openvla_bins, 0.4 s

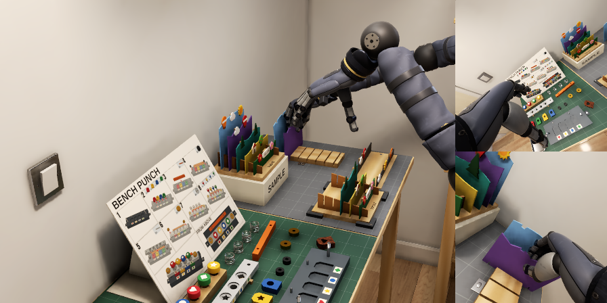R 236 -87 2071, -18 84 51, -90 -35 25, 12, tips 15 33 124, 21 60 126, 4 59 125, -12 61 122, -28 63 109. L 217 -63 1273, 4 90 43, 89 16 -42, 96, tips 15 12 123, 21 -106 124, 4 -106 125, -13 -107 122, -28 -104 102. Base. Camera 929, -4 -90 -43

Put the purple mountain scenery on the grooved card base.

129 130 128 128 128 128 0 128 133 128 128 122 128 128 122 128 128 122 128 128 122 128 128 128 128 128 128 128 255 128 128 128 128 128 128 128 128 128 128 128 128 128 128 128 128 128 128
